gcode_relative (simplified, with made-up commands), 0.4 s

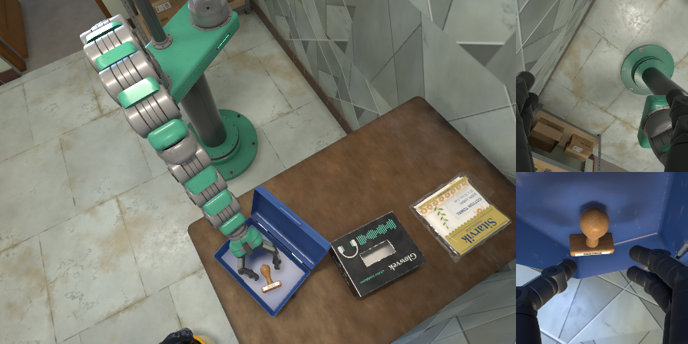R 764 -554 70, 65 -28 -70, 47 87 9, 51, tips 0 -34 145, 12 35 147, -12 33 147. L 343 486 407, 0 0 -100, 0 -100 0, 126, tips 0 75 145, 12 -74 147, -12 -74 147. Camera 860 -582 956, -28 29 -91, 85 51 -10

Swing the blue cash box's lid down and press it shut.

T1 G91 G1 X-6.4 Y21.2 Z89.5 A0.9 B5.8 C4.0 S55.5
T1 M100 (middle) 0.0 1.0 0.0
T2 G91 G1 X-0.1 Y0.0 Z0.0
